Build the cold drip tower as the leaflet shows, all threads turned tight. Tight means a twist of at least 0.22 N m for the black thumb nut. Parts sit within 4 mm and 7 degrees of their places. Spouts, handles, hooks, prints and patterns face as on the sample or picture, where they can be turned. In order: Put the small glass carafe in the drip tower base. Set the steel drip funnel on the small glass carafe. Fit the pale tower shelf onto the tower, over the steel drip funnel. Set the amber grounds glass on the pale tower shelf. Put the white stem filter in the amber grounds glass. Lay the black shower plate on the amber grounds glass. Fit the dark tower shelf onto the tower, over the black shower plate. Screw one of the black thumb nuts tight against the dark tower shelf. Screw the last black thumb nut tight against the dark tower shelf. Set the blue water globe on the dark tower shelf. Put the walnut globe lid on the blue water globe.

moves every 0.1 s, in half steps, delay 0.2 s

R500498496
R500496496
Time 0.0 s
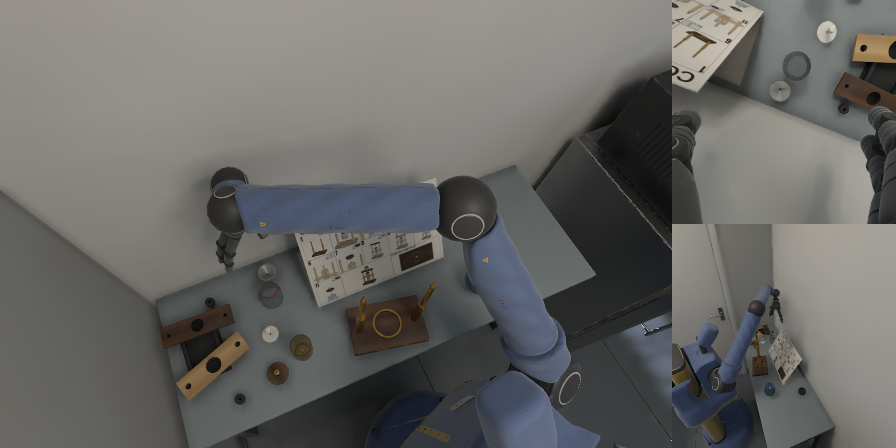C563 R442754371500600500426500433152t500408677i515590678m485590678e555672347

R499492497e493498500
R499484497e493490500
R500476496e493484500
R500472496e493478500
R499466497e492472502
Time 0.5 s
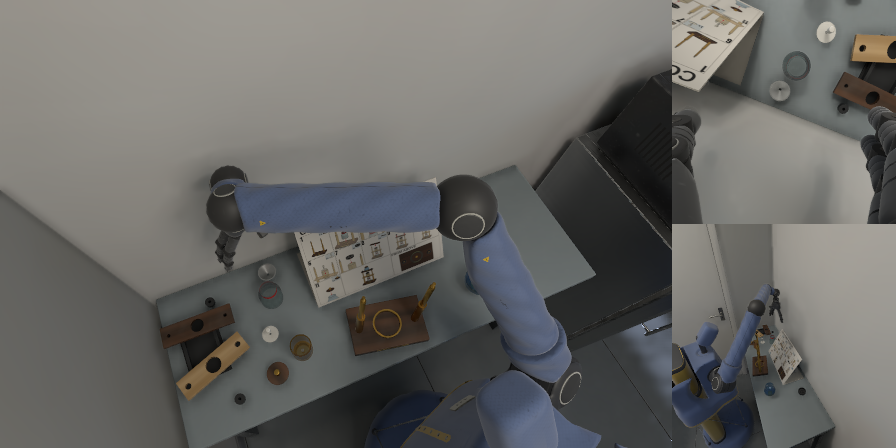C563 R442752371500600500426500433152t500408677i515590678m485590678e555670347

R499460497e493466503
R500454496e493462500
R500448496e492460495
R500446496e491460492
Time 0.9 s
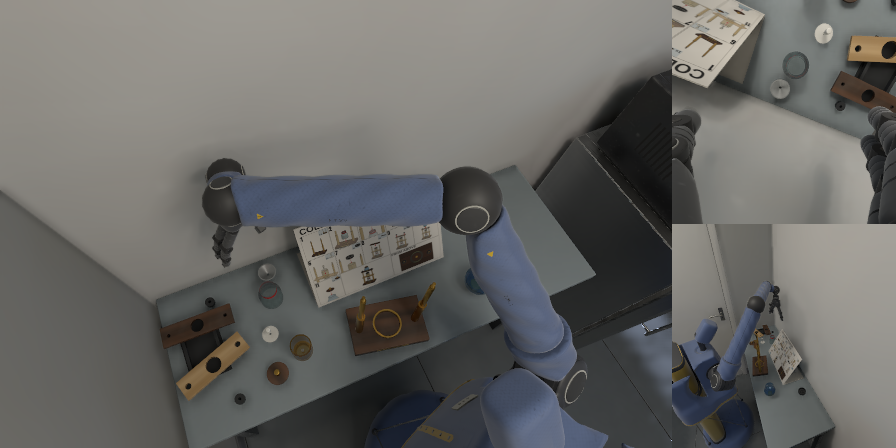C563 R442745371500600500426500433152t500408677i515590678m485590678e555661347

R499450497e492462495
R499456497e491464499
R499458497e492464502
R500454496e493462500
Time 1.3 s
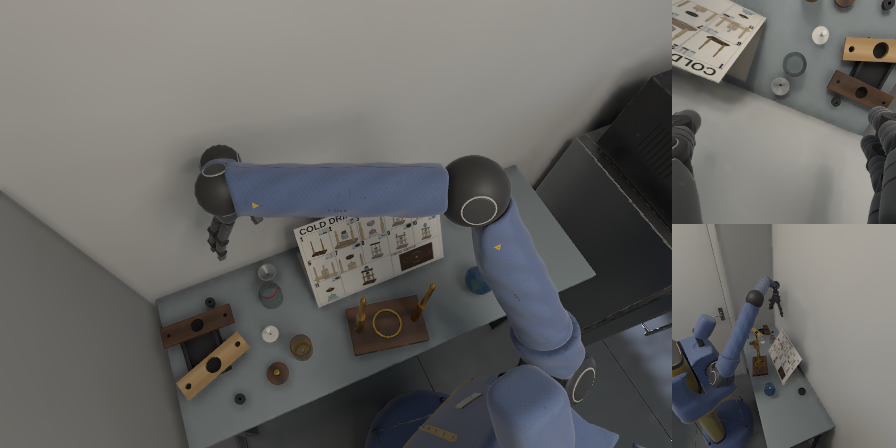C563 R442734371500600500426500433152t500408677i515590678m485590678e554652345

R500458496e494464501
R500456496e493464500
R500456496e491464499
R500456496e493462500
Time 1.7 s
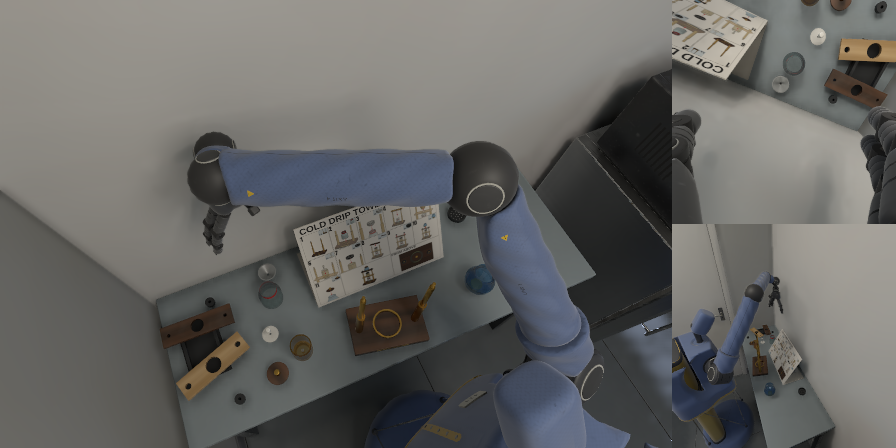C563 R442725371500600500426500433152t500408677i515590678m485590678e555643346

R500456496e493462500
R499456497e493462500
R499454497e491462499
R500456496e492464502
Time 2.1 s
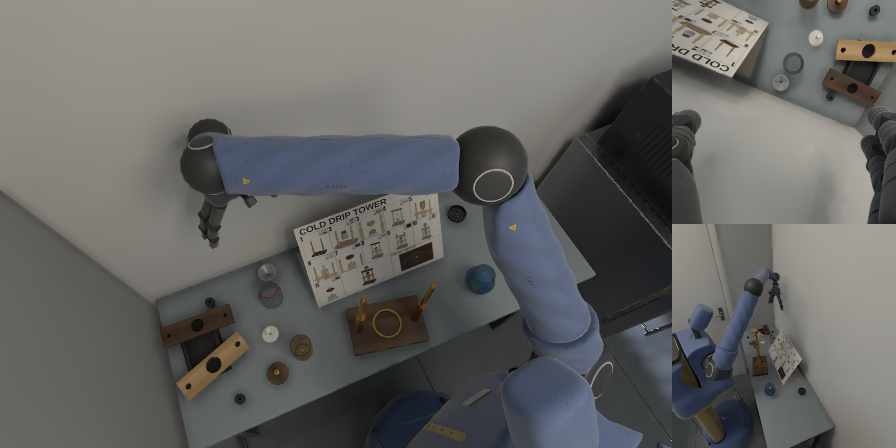C563 R442716371500600500426500433152t500408677i515590678m485590678e555634345

R500458496e492464502
R500456496e491462499
R500454496e491462499
R500456496e492464502
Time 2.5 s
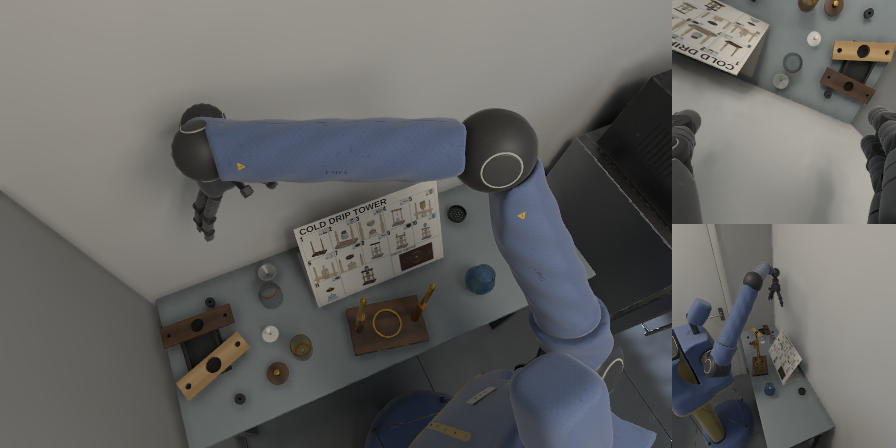C563 R442707371500600500426500433152t500408677i515590678m485590678e555624345

R500458496e492464502
R499456497e491462499
R499456497e493462500
R500454496e491462499
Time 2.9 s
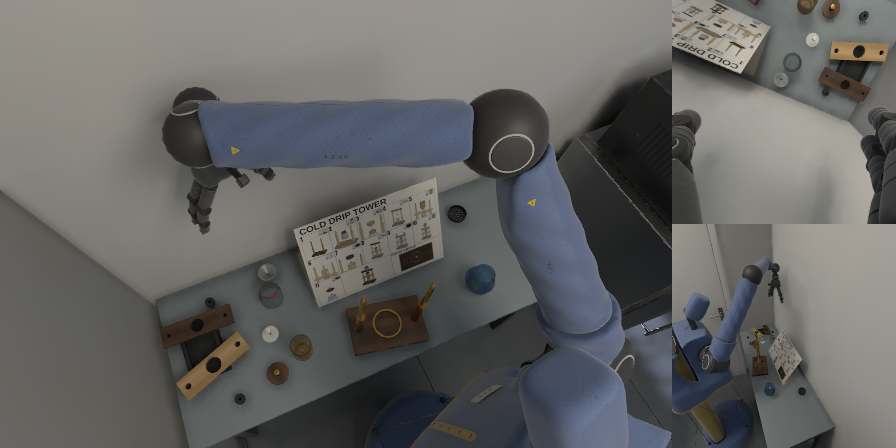C563 R442697371500600500426500433152t500408677i515590678m485590678e555615346

R500456496e493464500
R500454496e491464499
R500458496e492464502
R500458496e492464502
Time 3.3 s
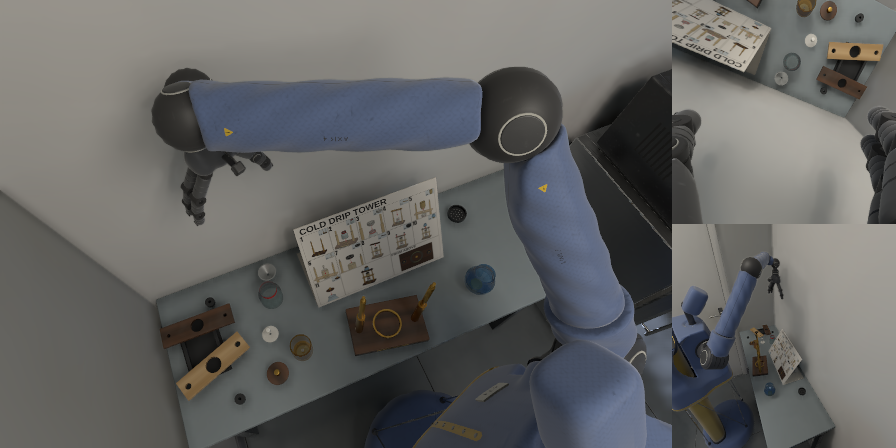C563 R442688371500600500426500433152t500408677i515590678m485590678e555606346

R500456496e491464499
R500456496e491464499
R500456496e491464499
R500456496e491464499
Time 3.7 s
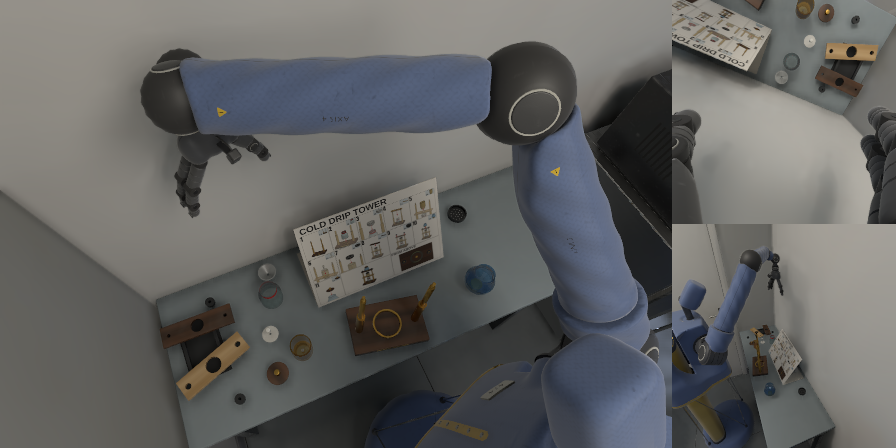C563 R442680371500600500426500433152t500408677i515590678m485590678e555599346

R500458496e491464499
R500460496e490466501
R500456496e491466499
R499456494e491466499
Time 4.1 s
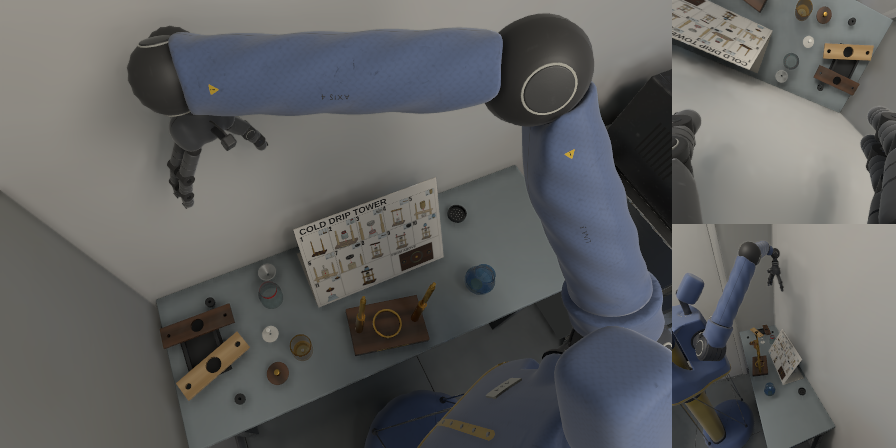C563 R443670371500600500426500433152t500408677i515590678m485590678e555588346

R499456494e491464499
R500458496e490464501
R500462496e492464505
R500468496e492466509
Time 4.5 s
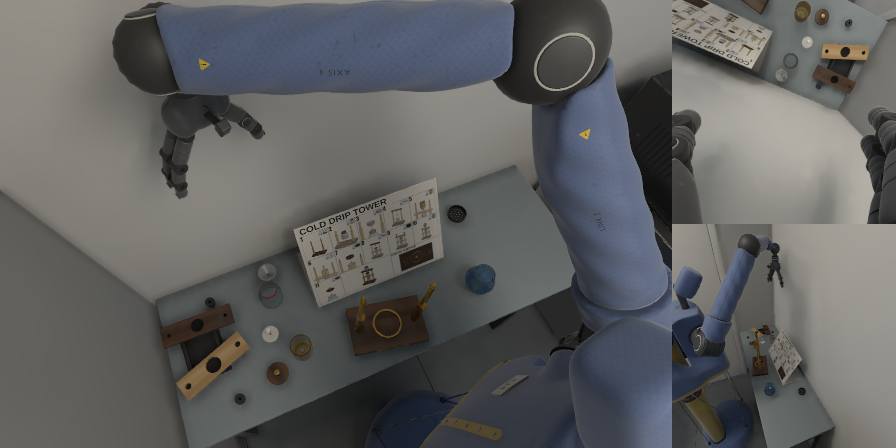C563 R442661371500600500426500433152t500408677i515590678m485590678e555579346

R500474496e493474507
R500478496e492484502
R500486496e491494499
hold
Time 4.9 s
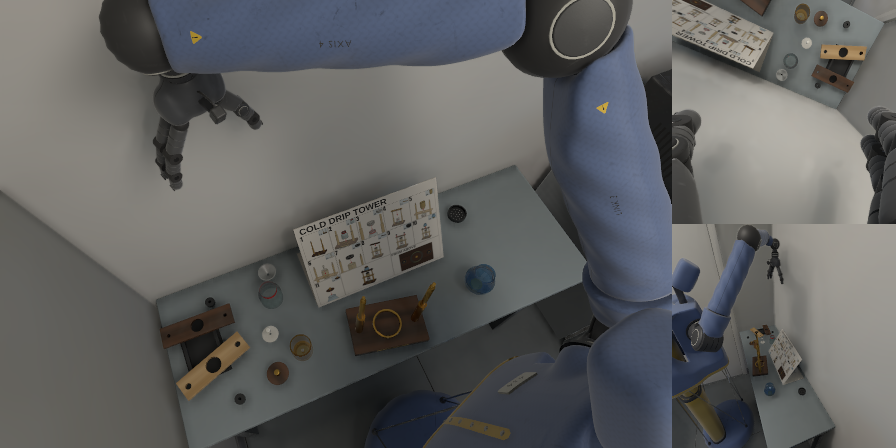C563 R442655371500600500426500433152t500408677i515590678m485590678e555573347

R500494496
hold
hold
hold
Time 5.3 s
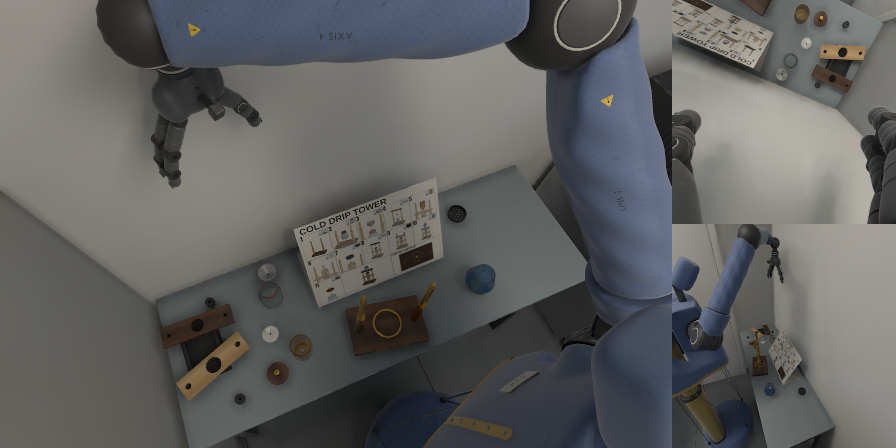C563 R442654371500600500426500433152t500408677i515590678m485590678e555572347

hold
B498507497
B495520492
B491534487
B488545484
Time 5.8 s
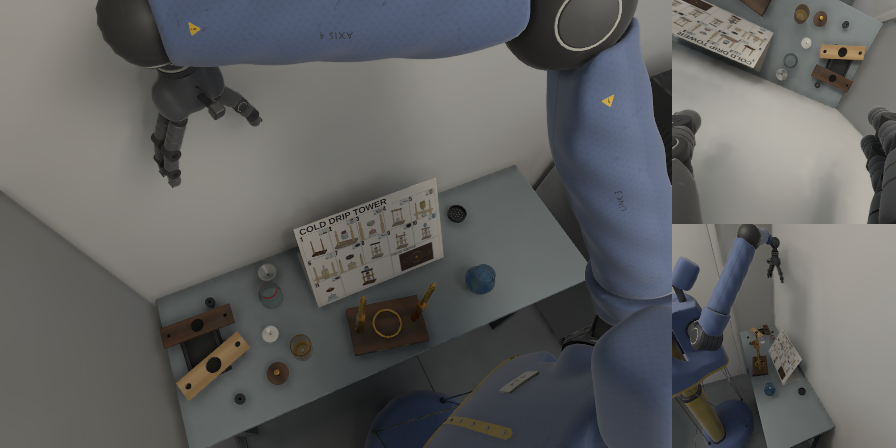C563 R443654371500600499425500433152t500408677i515590678m485590678e554572344

B486553480
B486558478
B486559478
B486556479
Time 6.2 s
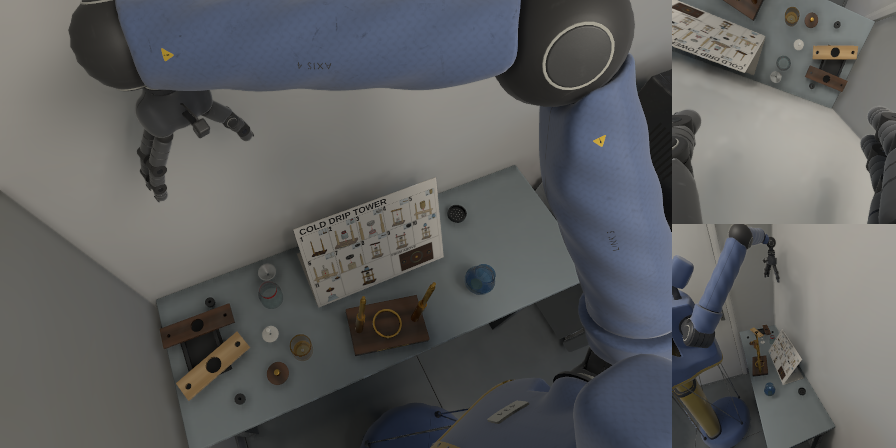C563 R437654359500600500422500437152t500408677i515590678m485590678e547572327

B487548482
R504498500 B490538486
B493526490
B497512495
